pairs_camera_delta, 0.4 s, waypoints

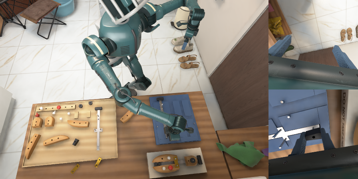R 203 261 915, -5 46 88, 9 88 -46, 37. L 351 -325 1052, -2 46 89, 38 -81 43, 110. Base. Camera 1756, 2 -46 -89

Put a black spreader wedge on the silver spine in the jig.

R: position x=-2 y=+8 z=+16 grip=-36 | L: position x=+0 y=+0 z=+0 rotation rx=+0.0 ry=+0.3 rz=+0.4 | base forward=+0 left=+0 turn_left=+0.0
